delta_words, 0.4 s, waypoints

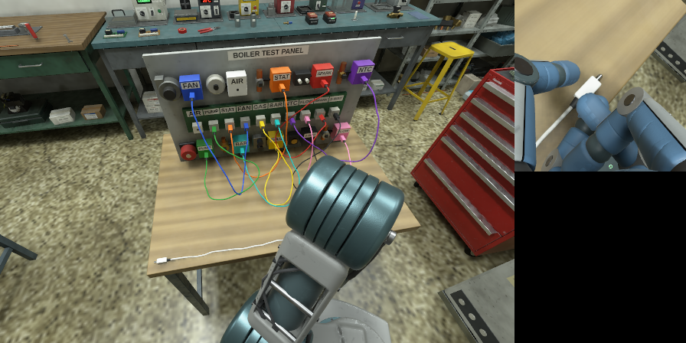R 334 670 337, 54 76 37, 28 25 -92, 6, tips 0 -39 158, -23 0 98, 0 -14 135, -2 0 151. Base. Head 9 50. Camera 697, 0 76 65, 100 0 0

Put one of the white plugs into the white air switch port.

R down 18 tipaway 0 open 5i500500500m500503504r504500496 B500500500 E496498
